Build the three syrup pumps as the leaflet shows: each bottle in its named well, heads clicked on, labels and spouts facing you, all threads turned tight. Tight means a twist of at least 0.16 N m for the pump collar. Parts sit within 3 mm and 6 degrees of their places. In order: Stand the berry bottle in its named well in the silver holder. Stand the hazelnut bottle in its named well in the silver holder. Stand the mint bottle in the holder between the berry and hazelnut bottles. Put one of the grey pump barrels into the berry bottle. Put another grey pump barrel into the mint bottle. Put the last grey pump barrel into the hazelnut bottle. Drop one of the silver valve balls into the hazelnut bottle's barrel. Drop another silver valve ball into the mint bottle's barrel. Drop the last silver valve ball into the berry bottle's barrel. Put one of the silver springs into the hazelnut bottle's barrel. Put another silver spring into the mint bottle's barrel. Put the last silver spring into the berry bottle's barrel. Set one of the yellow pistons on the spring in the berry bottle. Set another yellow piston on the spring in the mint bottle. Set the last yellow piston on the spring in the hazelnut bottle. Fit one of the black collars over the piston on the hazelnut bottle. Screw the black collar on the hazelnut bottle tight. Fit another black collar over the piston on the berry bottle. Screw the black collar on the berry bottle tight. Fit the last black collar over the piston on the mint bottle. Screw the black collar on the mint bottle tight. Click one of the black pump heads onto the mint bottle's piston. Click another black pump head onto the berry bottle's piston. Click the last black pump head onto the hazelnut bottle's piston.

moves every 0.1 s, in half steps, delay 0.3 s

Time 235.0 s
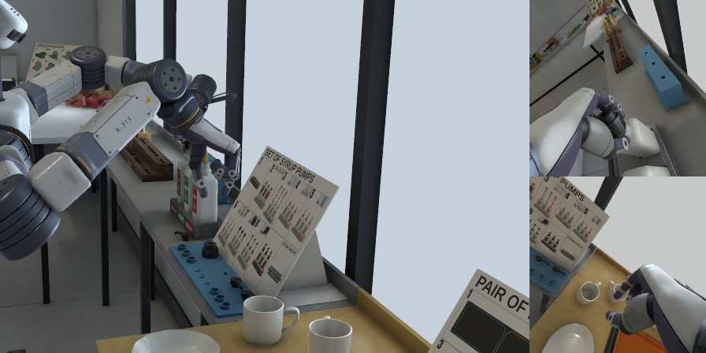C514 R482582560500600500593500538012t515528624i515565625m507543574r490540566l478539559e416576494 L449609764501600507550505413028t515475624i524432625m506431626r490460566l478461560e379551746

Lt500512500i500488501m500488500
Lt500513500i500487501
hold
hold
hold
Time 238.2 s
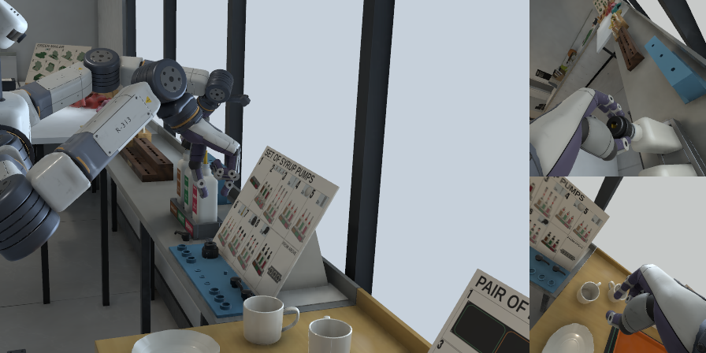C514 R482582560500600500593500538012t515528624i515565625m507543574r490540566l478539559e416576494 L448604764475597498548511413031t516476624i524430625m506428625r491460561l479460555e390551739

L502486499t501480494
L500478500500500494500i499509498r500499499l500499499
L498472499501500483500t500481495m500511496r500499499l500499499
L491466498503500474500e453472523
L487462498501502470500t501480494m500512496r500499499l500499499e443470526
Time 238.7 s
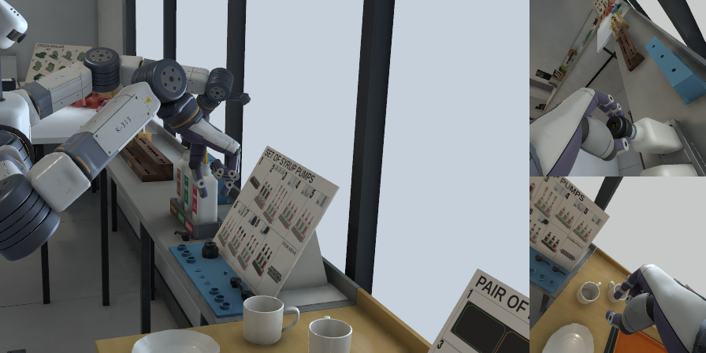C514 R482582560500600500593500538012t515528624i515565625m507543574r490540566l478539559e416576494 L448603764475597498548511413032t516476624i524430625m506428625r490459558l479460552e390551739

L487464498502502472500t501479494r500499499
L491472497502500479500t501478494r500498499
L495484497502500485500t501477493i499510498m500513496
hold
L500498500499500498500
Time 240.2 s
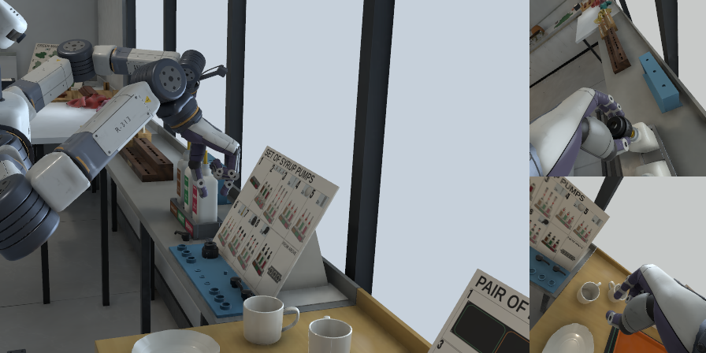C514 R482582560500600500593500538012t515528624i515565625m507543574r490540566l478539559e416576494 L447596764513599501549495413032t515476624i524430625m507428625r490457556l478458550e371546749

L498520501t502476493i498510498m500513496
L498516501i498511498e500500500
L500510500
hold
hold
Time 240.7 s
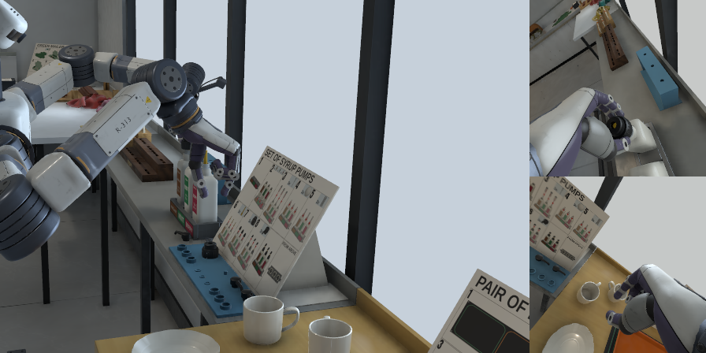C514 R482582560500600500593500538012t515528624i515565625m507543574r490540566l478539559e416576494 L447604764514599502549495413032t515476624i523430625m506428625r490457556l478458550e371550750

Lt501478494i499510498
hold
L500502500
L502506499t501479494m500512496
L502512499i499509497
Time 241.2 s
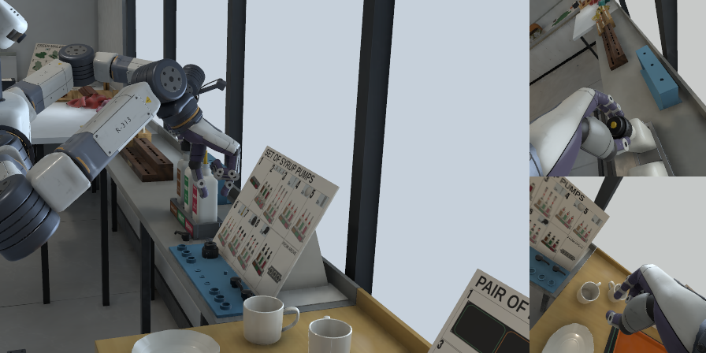C514 R482582560500600500593500538012t515528624i515565625m507543574r490540566l478539559e416576494 L447605764514599502549495413032t515476624i523430625m506428625r490457556l478458550e371550750

L502516501t501480495i499509498
L502518501
L500518500t501479494
L500514500
hold
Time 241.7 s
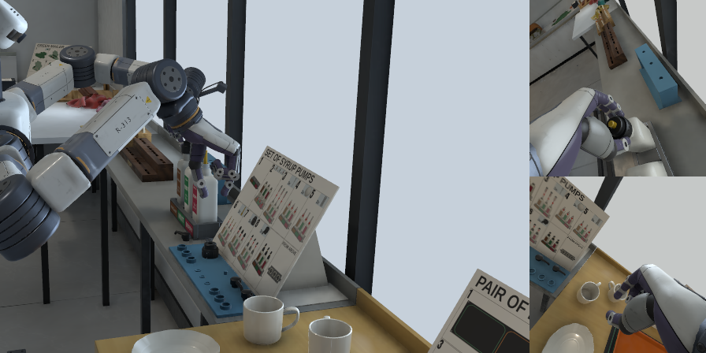C514 R482582560500600500593500538012t515528624i515565625m507543574r490540566l478539559e416576494 L447608764513599502549495413032t515476624i523430625m507428625r490457556l478458550e371550750

L500502500
hold
hold
hold
Lt501484496i499507498m499509497
Lt500494499i500502499m500503499
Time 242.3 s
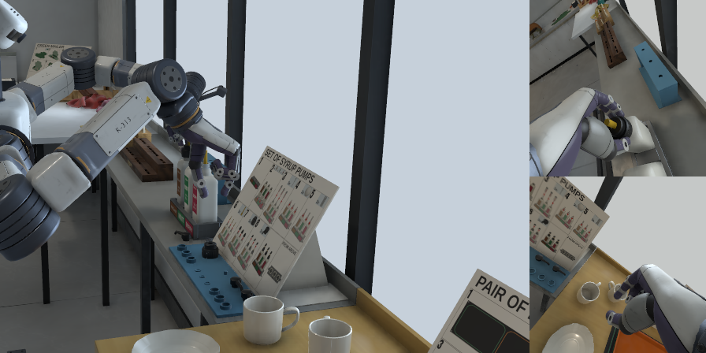C514 R482582560500600500593500538012t515528624i515565625m507543574r490540566l478539559e416576494 L447610764513599502549495413032t515476624i523430625m507428625r490457556l478458550e372552751

Lt500501500i500499500m500499500
Lt500503500i500497500m500497500
Lt500505500i500495500m500495500
Lt500511500i500489500m500490500r500502504l500502504
Lt500508500i500492500m500494500l500501503
Lr500502507l501502505
Lr500500504
Lr500500504l500500502
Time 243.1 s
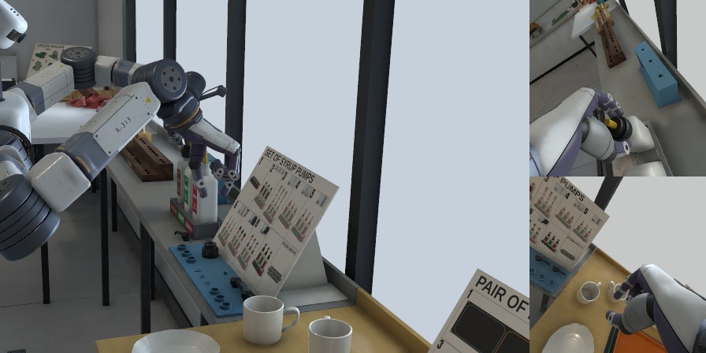C514 R482582560500600500593500538012t515528624i515565625m507543574r490540566l478539559e416576494 L447610764514599502549495413046t515483624i524423625m506421625r490457557l478459551e372552751

Ll500500502
Lr500500502l500501502
Lr500500502l501501503
hold
Lr500501501
hold
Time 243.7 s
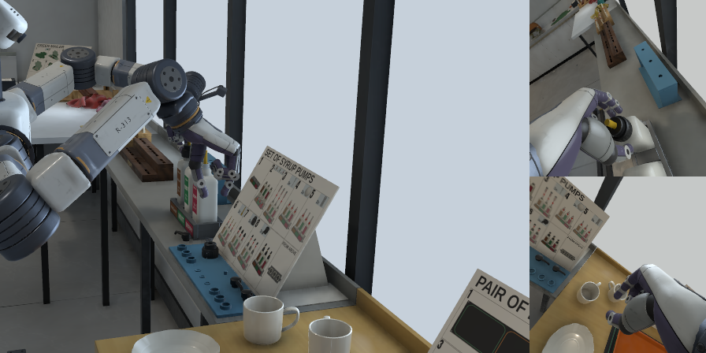C514 R482582560500600500593500538012t515528624i515565625m507543574r490540566l478539559e416576494 L447610764514599502549495413054t515488624i524419625m506418625r490459565l479461558e372552751

L500500500499500504500t500496500i500502500m500501500
L500498500498500513500t501491499i500504500m500504499r500500498l500499499
L500496500497500518500t500497500i500502500m500502500r499500500l500499500
L500496500498500520500t500502500i500500501
L500498500498500515500r500500501l500500501
Li500499500
hold
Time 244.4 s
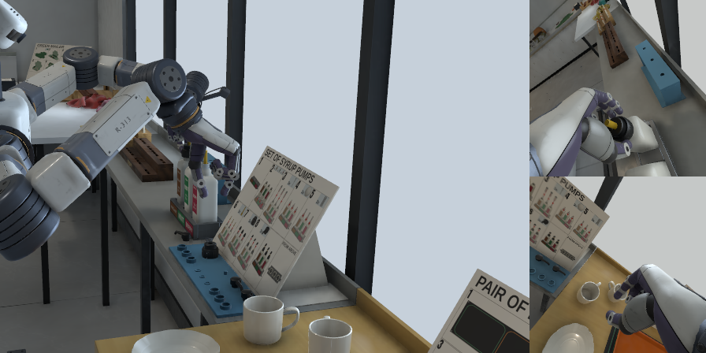C514 R482582560500600500593500538012t515528624i515565625m507543574r490540566l478539559e416576494 L447610764508600501549497413046t515482624i524421625m506420625r490460565l479461559e374551749

hold
Lt500489500i500511500m500511500
Lt501490499i500505499m500505499r500500499l500500499
Lt500497500i500503500m500503500r499500500l500501500
Lt500499500i500501500m500502500
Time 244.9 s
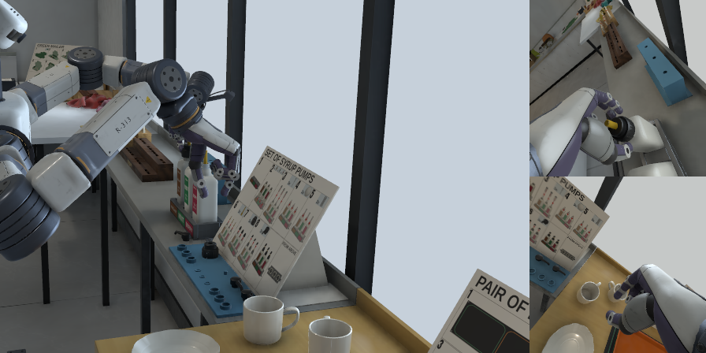C514 R482582560500600500593500538012t515528624i515565625m507543574r490540566l478539559e416576494 L447609764500600500549500413050t515486624i524420625m506420625r490460566l479461560e377551748

Lt501483497i499511499m500510498r500500498l500500499
Lt503467489i498518495m499517494r501500497l501500497
Lt504460484i498521494m499520492
Lt504463485i498519494r500500497l501499497
Lt503464486r500500497
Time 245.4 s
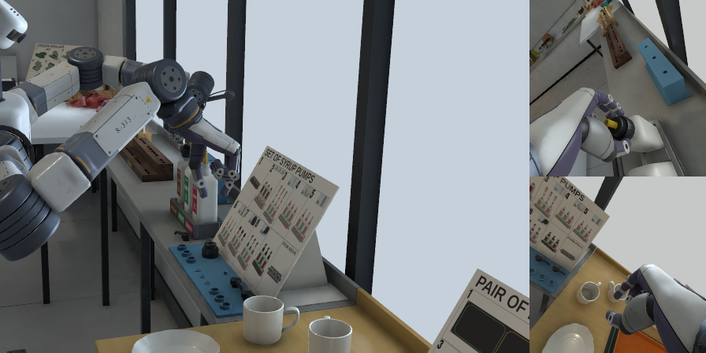C514 R482582560500600500593500538012t515528624i515565625m507543574r490540566l478539559e416576494 L447609764500600500549500413035t515478624i524428625m506428625r490460566l478461559e377551748

Lt503468488i497518495m500518494r500500497l501499498
Lt502472490i498515496m500515495r500500497l500500498
Lt502476493i498513497m500513496l500500498
L500502500500508500500t502479494i498511498m500511497r500499497l500500498
L500504500500522500500t502481495i498510498l500499498
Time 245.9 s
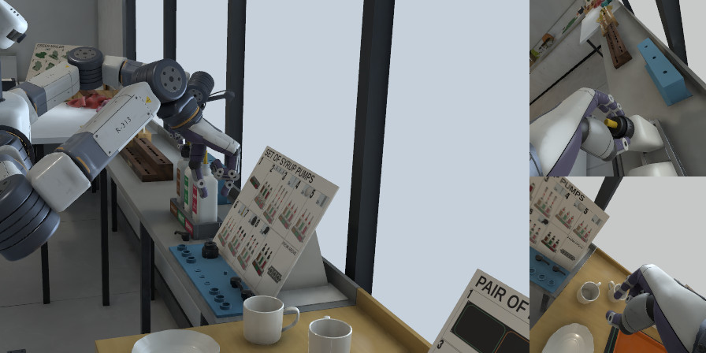C514 R482582560500600500593500538012t515528624i515565625m507543574r490540566l478539559e416576494 L447609764500600500549500413032t515476624i524430625m506429625r491460561l479460555e377551748

L500506500500546500500t501483496i499510498m500510497e465494515
L500506500500568500500t501484496i499509498r499499499l500499499
L500504500500582500500t501482496i499510498l500499499
L500504500500588500500t501479495i499511498m500511497r499499499
L500504500500590500500t501477493i499512497m500512496r500498499e417514529
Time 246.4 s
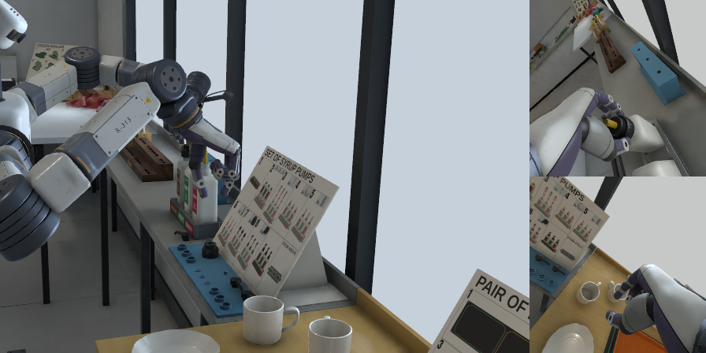C514 R482582559500600501593500538012t515528624i515565625m507543574r490540566l478539559e416576494 L447609764500600500536500407033t516477624i524429625m506429625r491459557l479459552e374551749

L500504500500592500500
L500504500498592499500i498511497
L500504500498592499500t501478494m500511497e427530520
L500504500499590498500t501477494
L500504500499590498500
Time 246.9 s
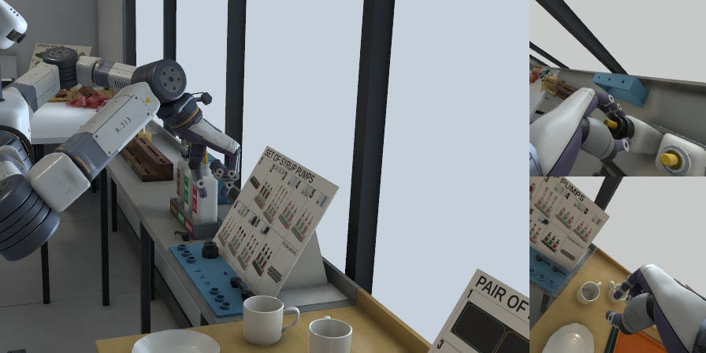C514 R482582560500600501593500538012t515528624i515565625m507543574r490540566l478539559e416576494 L447610764500600500465500406032t515477624i524430625m506429625r490457556l478458551e356553756

L500504500500590500500
L501504502500590500500
L501504502499590498500
L501502502498590499500t501478494e507512502
L501502502498590499500
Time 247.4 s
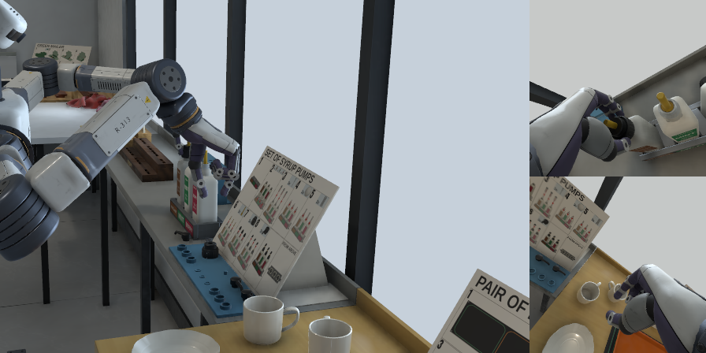C514 R482582559500600501593500538012t515528624i515565625m507543574r490540566l478539559e416576494 L447610764499600500410499457033t515477624i523430625m506429625r490457556l478458551e342561760

L502502499500590500500
L502502499500590500500
L500502500500590500500
L500502500498590499500
L502502499500590500500e588502482
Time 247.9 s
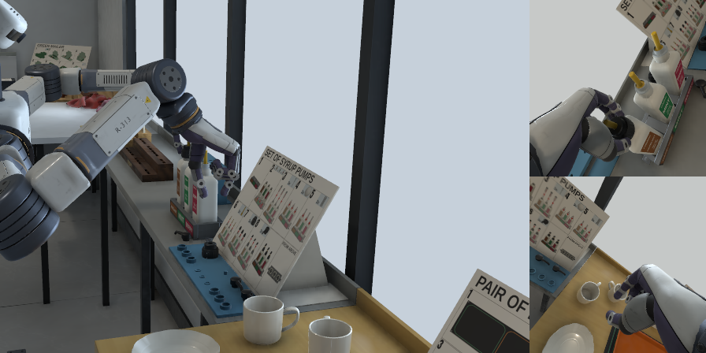C514 R482582560500600500593500538012t515528624i515565625m507543574r490540566l478539559e416576494 L447610764500600500405500530033t515478624i523430625m506429625r490457556l478458551e345564760

L502502499500580500500t500479495i499510498m500510497
L502502499500566500500
L500502500500542500500t500489498i499505499m500505499
L500502500501520502500t501500500i499500500m500501500
Lt500502500i500498500m500498500
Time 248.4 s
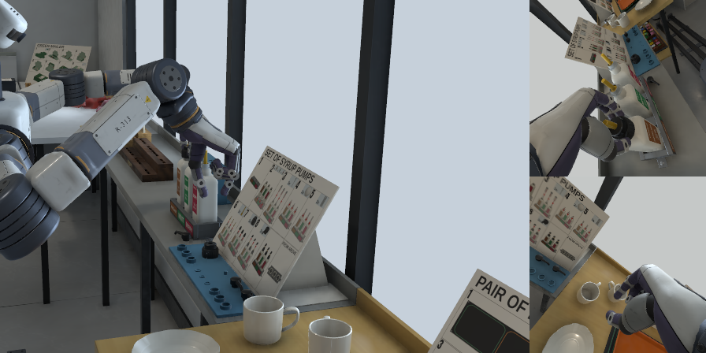C514 R482582560500600500593500538012t515528624i515565625m507543574r490540566l478539559e416576494 L447610764501600500450500587033t515478624i524430625m506429625r490457556l478458551e363566757

L500502500t500504500i500496500m500496500
Lt499507500i500491500m500491500r500501502l500501501
Lt499507500r500503503l501503503
Lt500504500m500496500r500502506l500502505
Lt500501500i500499500r500501504l500501503
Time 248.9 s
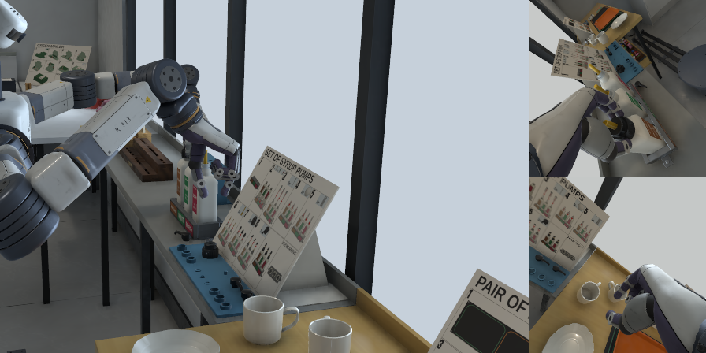C514 R482582560500600500593500538012t515528624i515565625m507543574r490540566l478539559e416576494 L447610764501600500467501594037t516480624i523428625m506428625r490457556l478458551e370567755

Ll500500502
Lr500500502l501500502
hold
Lr500500502
L500500500500492500500r500500502l500500502
L500498500500478500500r500500502
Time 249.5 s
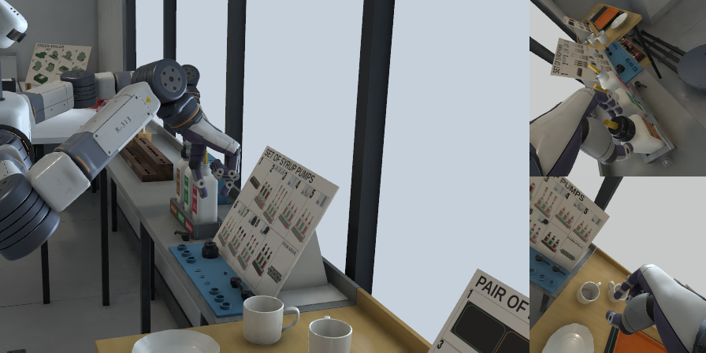C514 R482582560500600500593500538012t515528624i515565625m507543574r490540566l478539559e416576494 L447610764500600500467500594051t515487624i523420625m506420626r490460562l478461556e370567755

L500498500500456500500r500500502l500500502e448492516
L498498501500432500500
L498500501500418500500
L498498501499412498500
L500498500499410498500e417492510
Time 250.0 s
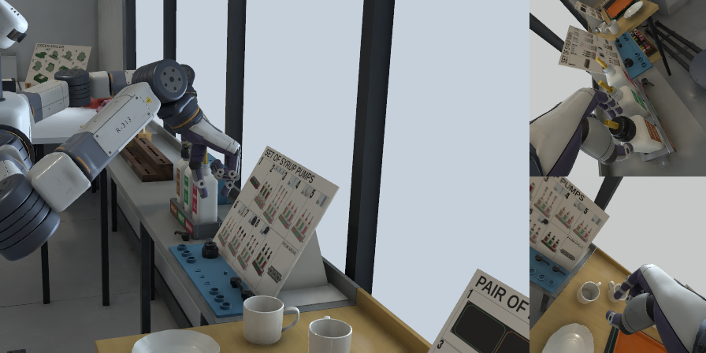C514 R482582560500600500593500538012t515528624i515565625m507543574r490540566l478539559e416576494 L447610764500600500449500586051t515487624i523420625m506420626r490460566l479461559e365566757

L499500498499410498500
L501500498500412500500
L501500498500412500500
L502500499500410500500e478478496
L500500500499410498500
